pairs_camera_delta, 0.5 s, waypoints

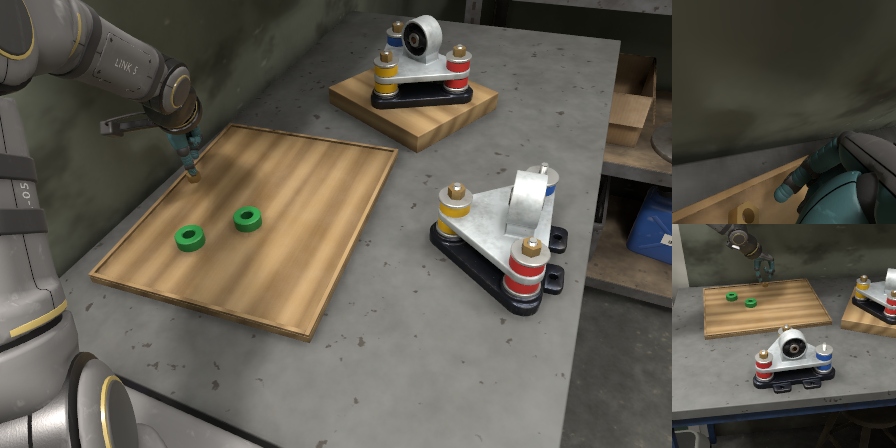R -223 -99 821, 6 74 67, -9 -67 74, 19, tips 12 18 104, 13 61 106, 5 36 62. Base. Camera 516, -6 -74 -67

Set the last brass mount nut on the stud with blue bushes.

position x=-5 y=+7 z=+10 rotation rx=-0.1 ry=-1.8 rz=-1.8 grip=-1 thumb thumb_x=+1 thumb_y=+2 thumb_z=+0 index index_x=+0 index_y=-3 index_z=+0 middle middle_x=+0 middle_y=+0 middle_z=+0 | base forward=+0 left=+0 turn_left=+0.0
